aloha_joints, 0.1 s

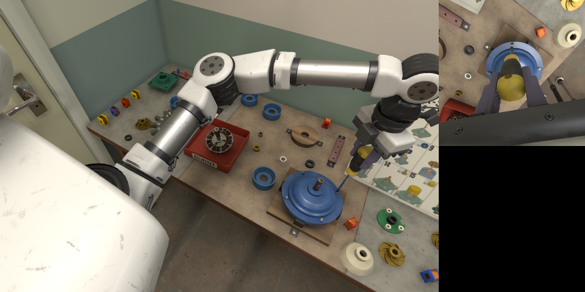R joints -2 109 83 79 73 100 -37, 672 -367 1025, 0 0 -100, -69 -72 0, 30. Torso joints 574. Base. Camera 199 -266 1499, 54 34 -77, 53 -85 -1
[-0.027, 1.897, 1.448, 1.383, 1.270, 1.749, -0.638, 0.27, 0.574, 0.000, 0.000, 0.000]

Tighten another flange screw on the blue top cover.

[-0.020, 1.858, 1.417, 1.372, 1.306, 1.782, -0.106, 0.18, 0.574, 0.000, 0.000, 0.000]
